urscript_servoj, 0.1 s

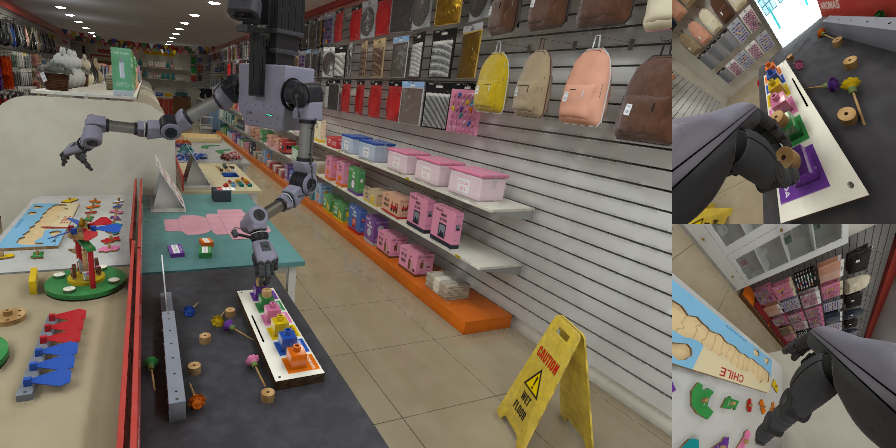R joints 40 38 49 158 69 -154, 542 -698 329, -35 -46 -82, 62 -77 16, 96, tips 15 -12 123, 26 105 124, 5 106 125, -16 106 122, -40 102 103. L joints -4 2 76 -37 -63 84, 393 378 91, 0 0 -100, -36 -93 0, 28, tips 15 -25 125, 22 -67 126, 5 -67 126, -11 -40 66, -27 -38 59. Torso joints 696. Base. Camera 1375 1457 745, -76 -59 -28, -63 77 8
servoj([0.6895, 0.6583, 0.8632, 2.7494, 1.1974, -2.6809]) # right
rq_move(0) # right
set_thumb([0.015, -0.012, 0.123]) # right
set_index([0.026, 0.105, 0.124]) # right
set_middle([0.005, 0.106, 0.125]) # right
set_ring([-0.016, 0.106, 0.122]) # right
set_little([-0.040, 0.102, 0.103]) # right
servoj([-0.0718, 0.0322, 1.3270, -0.6488, -1.0985, 1.4712]) # left
rq_move(181) # left
set_thumb([0.015, -0.025, 0.125]) # left
set_index([0.022, -0.067, 0.126]) # left
set_middle([0.005, -0.067, 0.126]) # left
set_ring([-0.011, -0.040, 0.066]) # left
set_little([-0.027, -0.038, 0.059]) # left
set_torso([0.696])
set_base([0.000, 0.000, 0.0000])

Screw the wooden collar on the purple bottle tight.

servoj([-0.1658, 0.0950, 1.4247, -0.4933, -0.8572, 1.0771]) # left
rq_move(227) # left
set_thumb([0.018, -0.056, 0.113]) # left
set_index([0.021, -0.057, 0.122]) # left
set_middle([0.005, -0.055, 0.120]) # left
set_ring([-0.011, -0.040, 0.063]) # left
set_little([-0.027, -0.038, 0.057]) # left
set_base([0.000, 0.000, -0.0001])
